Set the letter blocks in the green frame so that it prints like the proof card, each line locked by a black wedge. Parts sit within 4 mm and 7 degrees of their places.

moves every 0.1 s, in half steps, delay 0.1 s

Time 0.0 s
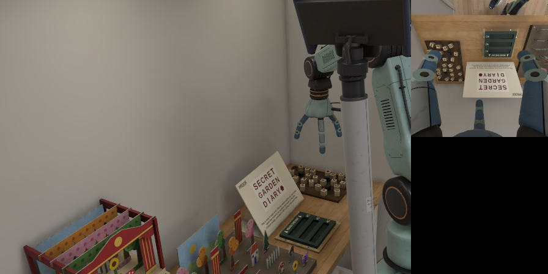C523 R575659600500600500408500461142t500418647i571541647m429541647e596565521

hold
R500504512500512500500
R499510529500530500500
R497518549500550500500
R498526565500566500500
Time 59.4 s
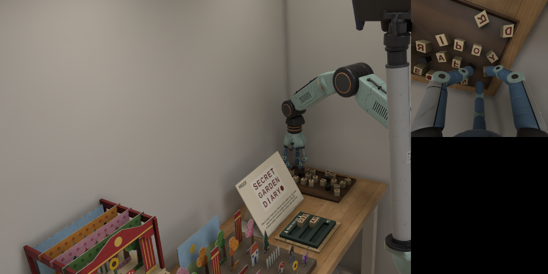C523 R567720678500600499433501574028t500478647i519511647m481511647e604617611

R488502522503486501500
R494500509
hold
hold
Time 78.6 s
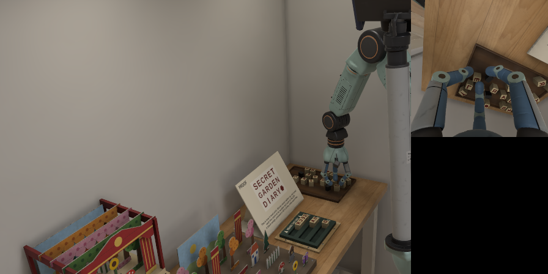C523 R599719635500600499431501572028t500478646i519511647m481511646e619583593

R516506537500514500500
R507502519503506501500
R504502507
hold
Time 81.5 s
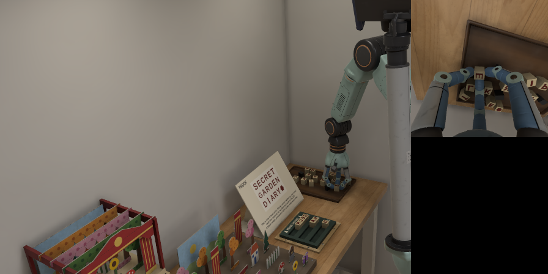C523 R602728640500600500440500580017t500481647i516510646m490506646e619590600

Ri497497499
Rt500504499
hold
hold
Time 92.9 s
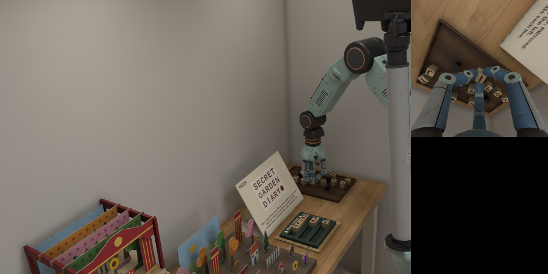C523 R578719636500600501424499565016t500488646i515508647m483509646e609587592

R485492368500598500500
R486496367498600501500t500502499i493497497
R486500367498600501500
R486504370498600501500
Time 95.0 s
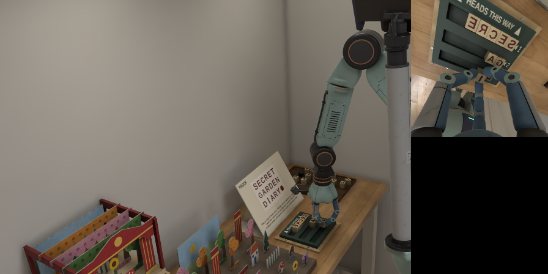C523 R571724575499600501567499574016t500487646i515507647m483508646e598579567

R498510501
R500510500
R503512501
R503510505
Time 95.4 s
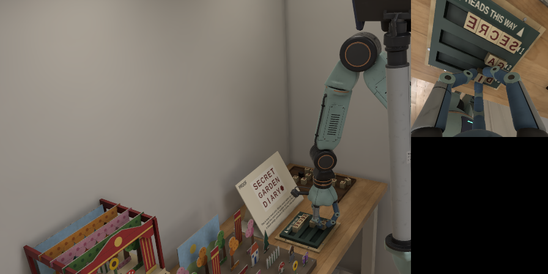C523 R571726575499600502567500574016t500487646i515507647m483508646e596580568

R505506509
R504502507
hold
hold
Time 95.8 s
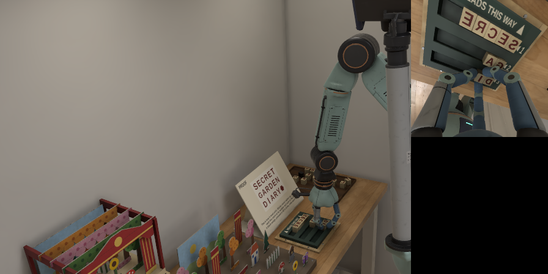C523 R572727576499600501567500574016t500487646i515507647m483508646e596581569

hold
Rt500501500i497499499m503499499
R500502500t500499500i500499500m501500500
Rt500498500i502501500m498501500
Rt500496500i504502500m496502500
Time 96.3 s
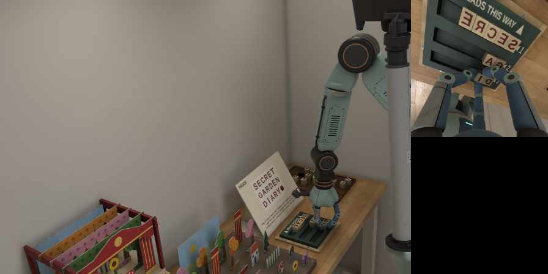C523 R572727576499600502567499574017t500486647i515506647m483508646e596581569

Rt500496500i504503500m496503500
hold
Ri505503501m497502501
hold
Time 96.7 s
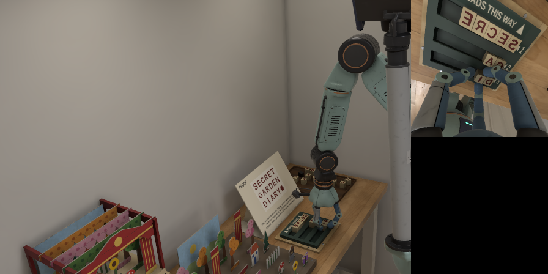C523 R572727576499600502567499574023t500482646i516508645m479510646e596581569

R499490503i506503502
R500472500i506503502m497501501
R503468512500492500500t500497500i505503502m501500500
R506478536499476498500i500501500m503500500
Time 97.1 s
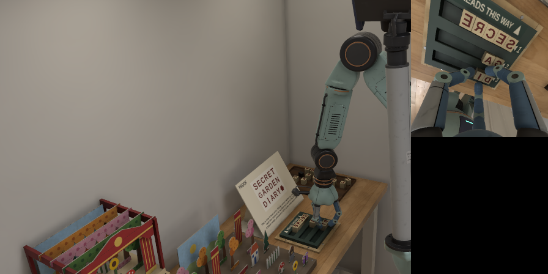C523 R572723576499600502566499575029t500481646i521510647m477511647e600578568

R510488566499458498500i498500499
R514490590501442497500
R517488607502430499500
R519488615500422500500i499500500
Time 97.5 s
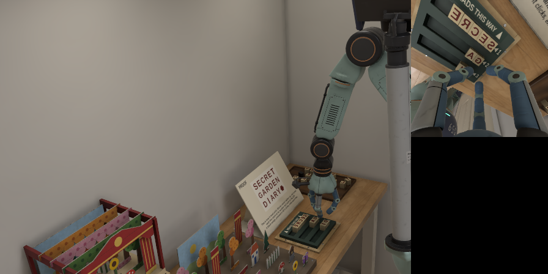C523 R574721592500600501537499593029t500478646i520511646m480511647e605578575

R520490619501420497500
R519494622501418497500
R518496621502418499500
R520498619502418499500
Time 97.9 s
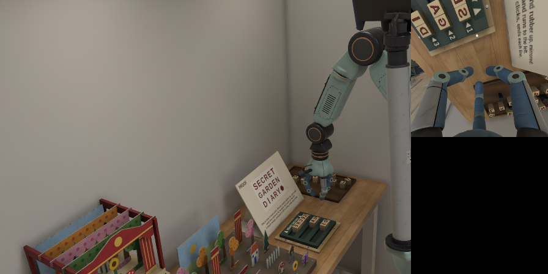C523 R579719618500600500479500598028t500478646i519511647m480511647e610582586

R520500619502420499500
R519502622502420499500
R518504616502422499500
R516506605502428499500
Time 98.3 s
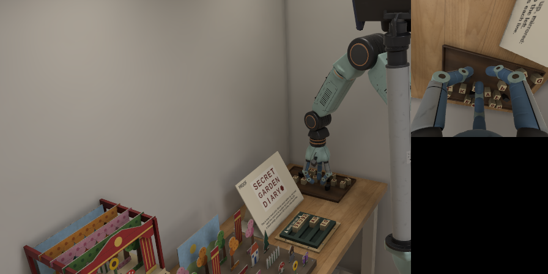C523 R583719644500600500428500569028t500478646i519511647m480511647e612590597

R514506583502442499500
R510504558502460499500
R504502533501478502500
R501500516501490502500
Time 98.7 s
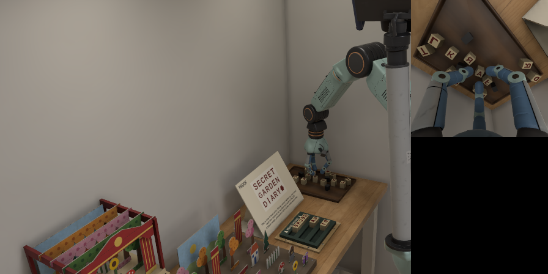C523 R586720660500600499408500538028t500478646i519511647m480511647e613597604

R500500504
hold
R500500500502500499500
hold
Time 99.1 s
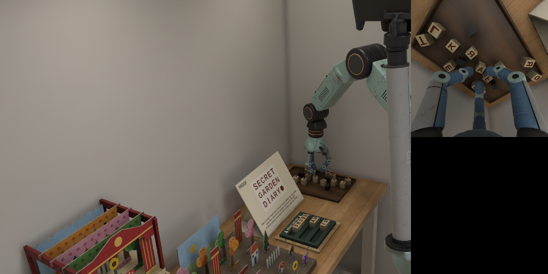C523 R586720661500600500407500536028t500478646i519511647m480511647e613597604

hold
hold
R500516500500498500500
R499530503
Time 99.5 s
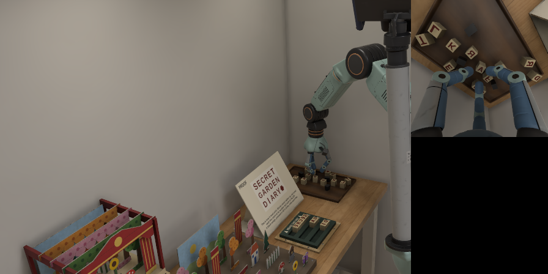C523 R586721661500600500406500535028t500478646i519511647m480511647e613598604

R499536503
R500532500
R502524499
R502516499
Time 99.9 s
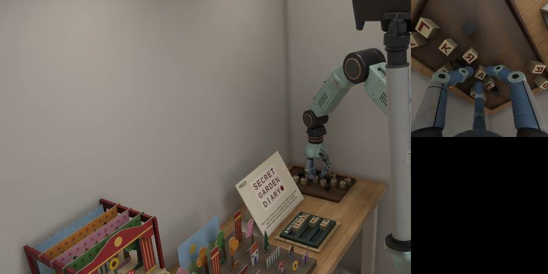C523 R586728661500600500406500535028t500478646i519511647m480511647e612602607

R500508500
hold
hold
Rt500505500i496498500m505498500
hold
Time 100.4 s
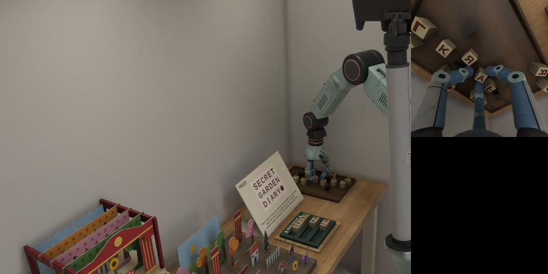C523 R586729661500600500406500535028t500479646i519511647m480511647e612602607

Rt500505500i496498500m505497500
Rt500505500i499500500m501500499
Rt500505500m501500499
Rt500505500i500500499
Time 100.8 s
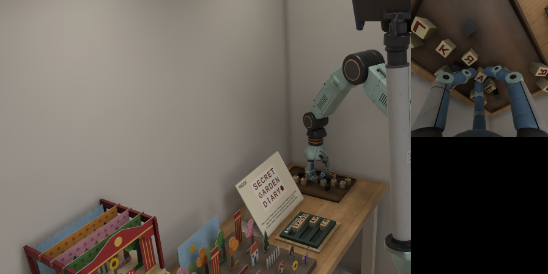C523 R586729661500600500406500535019t500485647i517509647m483509647e612602607

Rt500501499i496498498m504498498
Rt500502498i492496497m508496497
Rt500502498
Ri494497498
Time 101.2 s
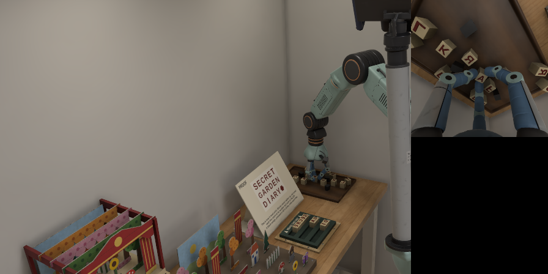C523 R586729661500600500406500535017t500487646i516509646m484508646e612602607

Ri494498498m506498498
hold
hold
R500490500
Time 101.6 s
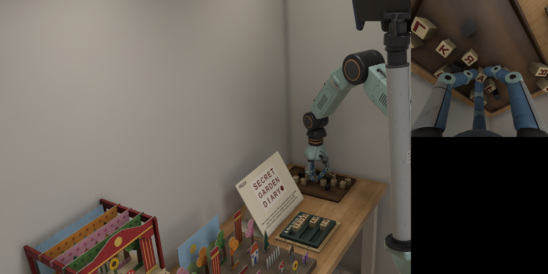C523 R586729661500600500406500535016t500488646i516508647m484508647e612602607

R500478500
R500466500
R500462496500502500500
R496472474500514500500
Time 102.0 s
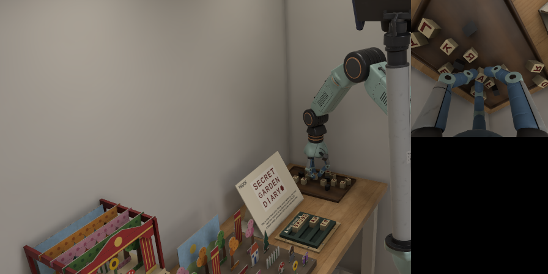C523 R586723661500600500406500535016t500488646i516508647m484508647e613598605

R490486445500532500500
R484490416500548500500
R480490395499562498500
R479490382497570499500
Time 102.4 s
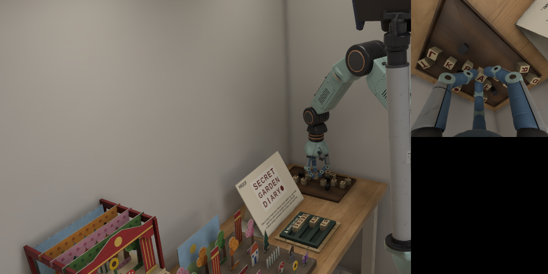C523 R583720647500600501419500559016t500488646i516508647m484508647e611590596

R477492375498574501500
R478494373500576500500
R478496373500576500500
R476498374498578501500
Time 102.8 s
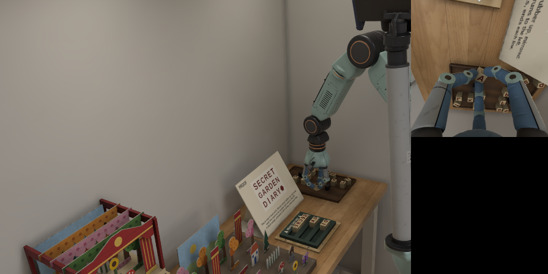C523 R578718620501600501462499593016t500488646i516508647m484508647e609581583

R476502374498576501500
R478506373498576501500
R478508373498576501500
R478510384500570500500
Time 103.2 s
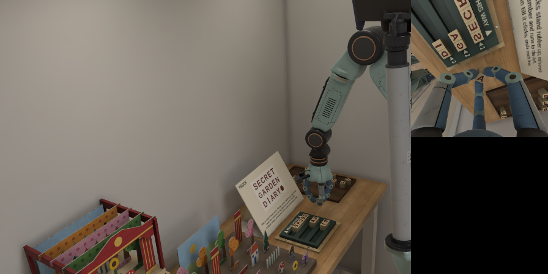C523 R573719593501600501518499598016t500488646i516508647m484508647e604577572

R479510398500564500500
R485508427499546503500t500502499i494497497m506497497
R491506451499530503500
R496502474498516501500
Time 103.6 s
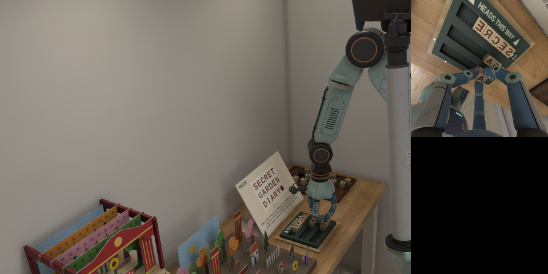C523 R569720574500600502555498583016t500487646i516508646m484508647e599576564

R498502489
hold
hold
hold
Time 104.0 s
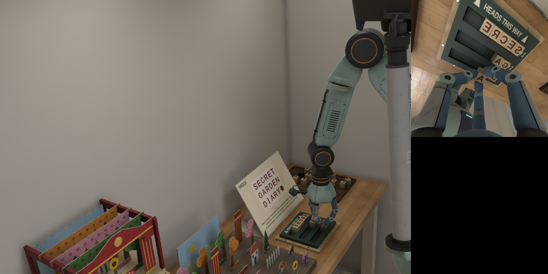C523 R569721572500600501559499581016t500487646i516508646m484507646e599577564

hold
hold
R500508500500502500500
R500516500501502497500
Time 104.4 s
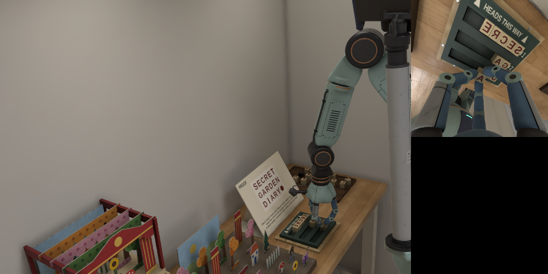C523 R569721572500600501559499580016t500487646i516508646m484507646e598577564

R501518502
R500516500
R500512500
R500510500
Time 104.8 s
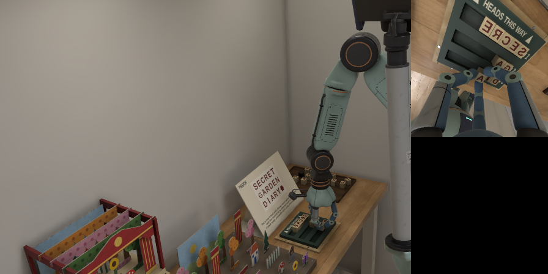C523 R569725572502600502560498580016t500487646i516508646m484507646e595579565

R501510502
R501510502
R502508503
R502506503
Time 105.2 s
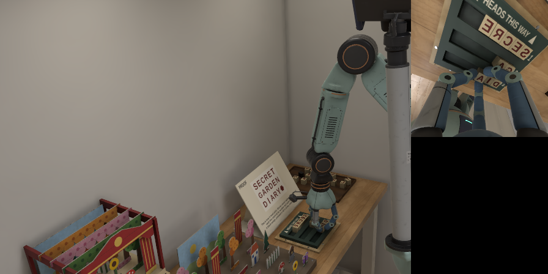C523 R569727572502600502560498580016t500487646i516508646m484507646e594581566

R501504502
hold
hold
hold
hold
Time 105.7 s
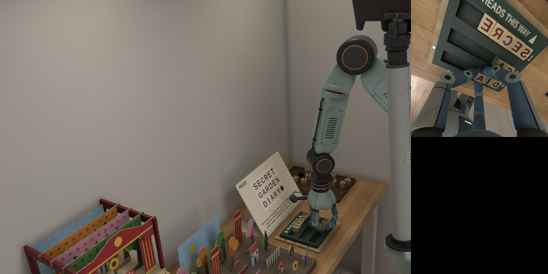C523 R570727572501600502560498580016t500487646i516507646m484507646e594581567

hold
Rt500501500i497499499m503499499
Rt500499500i499500500m501500500
Rt500498500i502501500m498501500
Rt500496500i504502500m497502500
hold
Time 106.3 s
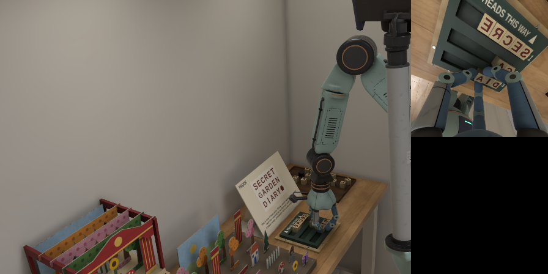C523 R570727572501600502560498580020t500485646i516508646m482508647e593581567

Rm498502500
Ri505503501
Rm501500500
R500490500i506503502
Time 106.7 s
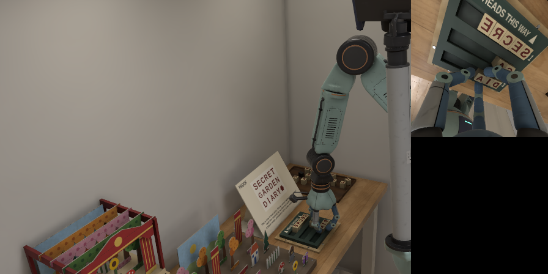C523 R570727572501600502560498580023t500482646i517508645m480509647e594581567

R500472500i506503502m501499500
R504468514500488500500t500499500i505502502
R510478536500468500500t500497500i498500500m500501500
R516488563497444499500t500496500m500502500
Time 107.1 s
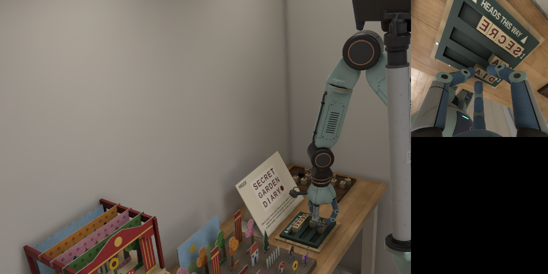C523 R571722576501600502551498586027t500481646i523511647m481509647e599577566

R521490588497424499500
R525490602499408498500
R528490607500402500500i499500500
R528490610500400500500
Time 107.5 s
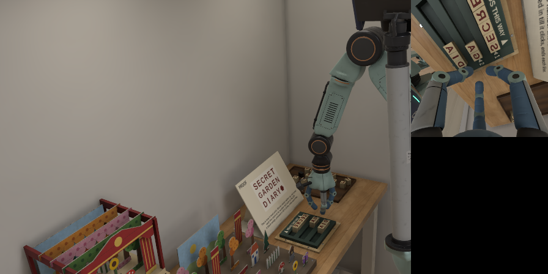C523 R576720596500600500489500599028t500478646i520511647m481511647e606578576

R529492611502398499500
R529496616501394497500
R529498616499394498500
R529500616500394500500
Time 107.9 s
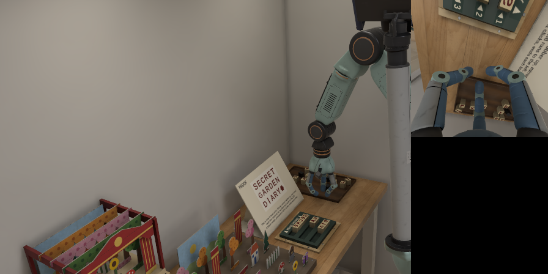C523 R582718621500600500424501564028t500478646i519511647m481511647e611581586

R529502616502394499500
R528504610502400499500
R527506601502406499500
R521506583503422501500
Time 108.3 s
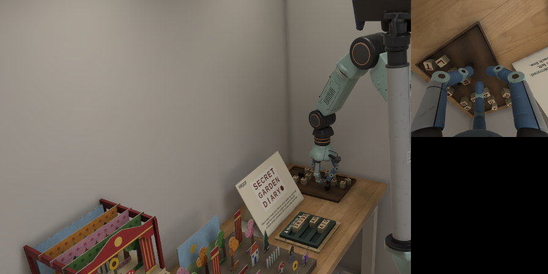C523 R589719644500600499400500496028t500478646i519511647m481511647e614589597

R514504557503446501500
R508502532500468500500
R502500515500484500500
hold
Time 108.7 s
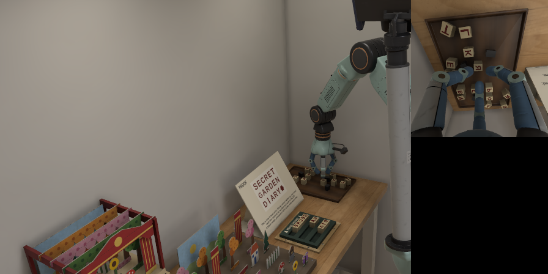C523 R591720653500600499405500468028t500478646i519511647m481511647e616592601

hold
R500500500
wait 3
R500516500
R501530497500498500500
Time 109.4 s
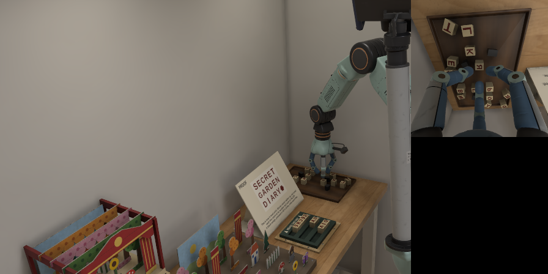C523 R591720653500600500405500468028t500478646i519511647m481511647e615593601

R501536497
R500532500
R500524500
R500516500
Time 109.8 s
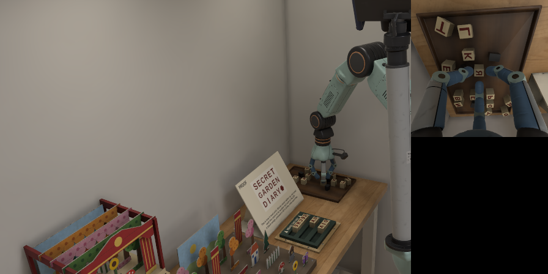C523 R591727653500600499406500467028t500478646i519511647m481511647e614597604

R500508500
hold
hold
R500500500t500511500i490495500m510495500
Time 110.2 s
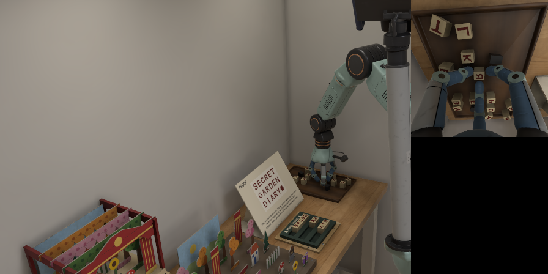C523 R591729653500600500406500467028t500478646i519511647m481511647e614598604

Rt500502499i496498498m504498498
Rt500501500i499500500m504498500
Rt500502499i497497498m502499499
Rt500508498i494495498m506497498
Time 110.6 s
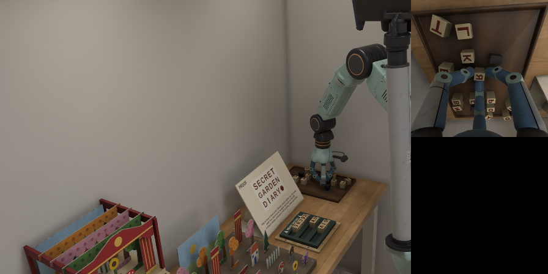C523 R591729653500600500406500467021t500481647i516511647m486508646e614598604

Ri493494497
Rm505497498
Rt500504499i495495498m502498499
hold
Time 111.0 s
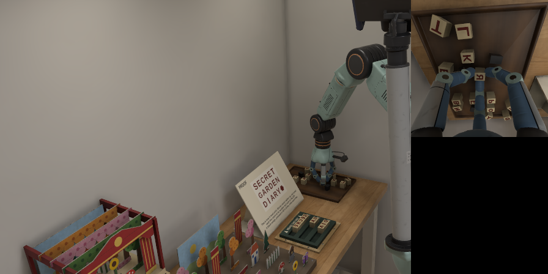C523 R591729653500600500406500467017t500483647i516510647m488507646e614598604

hold
R500490500t500505498
R500480500
R500468500
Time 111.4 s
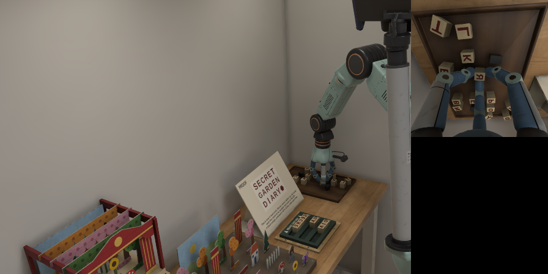C523 R591727653500600500406500467018t500482647i516510647m488507646e614596604

R498462497500502500500
R491470477500512500500
R482484452500524500500
R471490426500538500500
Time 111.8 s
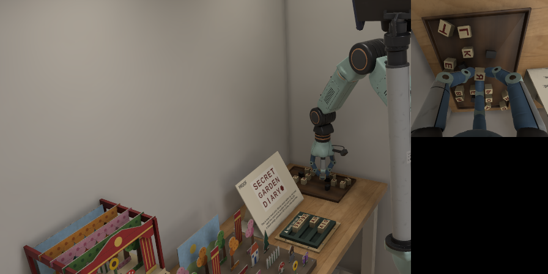C523 R590721650500600500404500473018t500482647i516510647m488507646e615591599

R464490407497550499500
R459490396497554499500m503497498
R457492392498558501500t500506497i494494497
R455494389498560501500m504497498
